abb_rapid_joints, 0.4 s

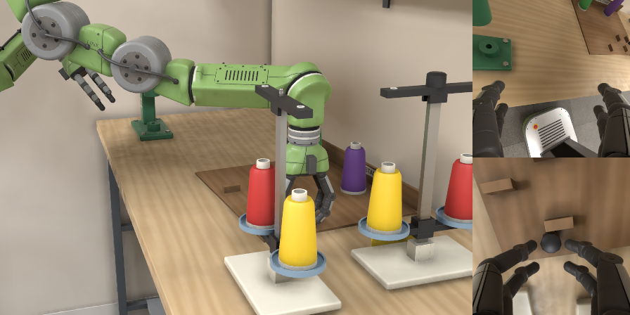R joints 36 26 31 32 35 -109 13, 516 -518 36, 0 0 -100, 97 -25 0, 38, tips 18 -27 146, 18 27 146, -18 26 146, -18 -26 146. L joints 39 -36 25 128 94 -136 106, 346 198 147, 45 -47 -76, -32 -88 35, 126, tips 18 74 147, 18 -74 147, -18 -74 147, -18 74 147. Torso joints 752. Base. Camera -117 -1440 516, 45 84 -31, 88 -47 -1
T_ROB_R: MoveAbsJ [36.3,26.3,31.2,32.0,35.0,-108.8,12.8], vmax, fine, tool0;
T_ROB_R: g_MoveTo 37.5;
T_ROB_R: Set_thumb [18.2,-27.0,146.2];
T_ROB_R: Set_index [18.4,26.5,146.0];
T_ROB_R: Set_middle [-18.4,26.2,146.1];
T_ROB_R: Set_ring [-18.4,-26.1,146.2];
T_ROB_L: MoveAbsJ [38.8,-36.3,25.4,127.8,94.3,-136.2,105.8], vmax, fine, tool0;
T_ROB_L: g_MoveTo 126.1;
T_ROB_L: Set_thumb [18.4,74.0,146.6];
T_ROB_L: Set_index [18.4,-74.1,146.5];
T_ROB_L: Set_middle [-18.4,-74.1,146.5];
T_ROB_L: Set_ring [-18.4,74.1,146.5];
Set_torso [752.2];
Set_base [0.0,0.0,0.0];

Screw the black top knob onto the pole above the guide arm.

T_ROB_R: MoveAbsJ [36.4,27.1,28.9,31.6,33.5,-105.9,11.3], vmax, fine, tool0;
T_ROB_R: g_MoveTo 39.7;
T_ROB_R: Set_thumb [18.2,-27.7,146.3];
T_ROB_R: Set_index [18.4,27.7,146.1];
T_ROB_R: Set_middle [-18.4,27.3,146.3];
T_ROB_R: Set_ring [-18.4,-27.2,146.3];
Set_base [-0.1,-0.1,0.0];
